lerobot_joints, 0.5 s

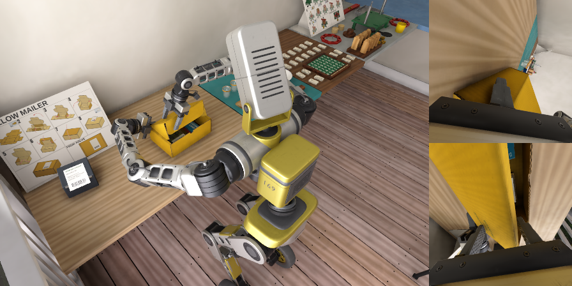R joints 101 13 -96 87 98 -65 162, 475 69 919, 17 34 -92, -98 0 -17, 69. L joints 62 22 -54 48 115 -74 8, 583 68 829, 0 -88 -48, 0 -48 88, 0. Torso joints 313. Base. Camera -350 577 1773, 51 -47 -72, -69 -73 -1
{"right_j1.pos": 101.5, "right_j2.pos": 13.4, "right_j3.pos": -96.4, "right_j4.pos": 87.4, "right_j5.pos": 97.6, "right_j6.pos": -64.8, "right_j7.pos": 162.5, "right_grip.pos": 63, "left_j1.pos": 61.9, "left_j2.pos": 22.5, "left_j3.pos": -54.0, "left_j4.pos": 48.0, "left_j5.pos": 115.2, "left_j6.pos": -74.5, "left_j7.pos": 8.0, "left_grip.pos": 0, "t1.pos": 313.4, "forward.pos": 0.0, "left.pos": 0.0, "turn_left.pos": 0.0}

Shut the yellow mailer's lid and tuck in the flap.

{"right_j1.pos": 98.7, "right_j2.pos": 13.6, "right_j3.pos": -97.0, "right_j4.pos": 88.0, "right_j5.pos": 102.2, "right_j6.pos": -65.4, "right_j7.pos": 162.5, "right_grip.pos": 100, "left_j1.pos": 61.9, "left_j2.pos": 22.4, "left_j3.pos": -54.0, "left_j4.pos": 47.7, "left_j5.pos": 115.2, "left_j6.pos": -74.4, "left_j7.pos": 7.8, "left_grip.pos": 0, "t1.pos": 314.6, "forward.pos": 0.0, "left.pos": 0.1, "turn_left.pos": 0.0}
